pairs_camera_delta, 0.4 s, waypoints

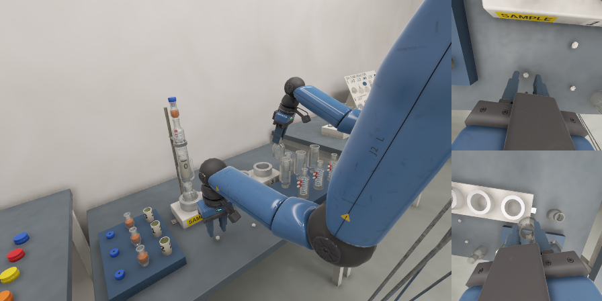R 225 -52 933, -14 83 55, 61 -36 71, 31. L -29 247 688, 1 85 52, 89 -25 38, 33. Camera 533, -9 -92 -39

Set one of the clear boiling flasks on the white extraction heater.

R: position x=-142 y=+52 z=-43 rotation rx=+1.0 ry=-4.2 rz=+0.5 grip=-10 | L: position x=+0 y=+0 z=+0
